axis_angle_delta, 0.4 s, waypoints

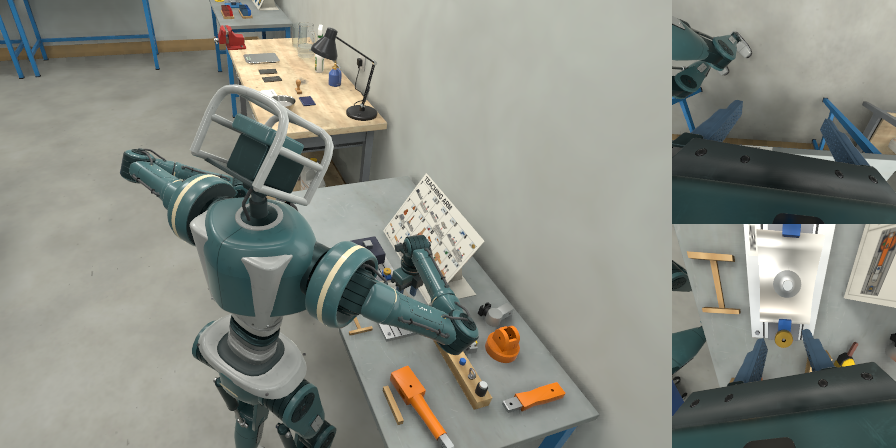R 433 -215 896, 1 0 -100, 94 -35 1, 50. L 300 344 930, 0 0 -100, 71 70 0, 110. Base. Camera -530 -558 1956, 66 43 -62, 57 -82 5

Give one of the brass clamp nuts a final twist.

right position: 1.4 1.6 1.0; rotation: -0.01 0.00 1.00 30.2
left position: 0.0 0.0 -0.1
base: 0.0 0.0 0.0
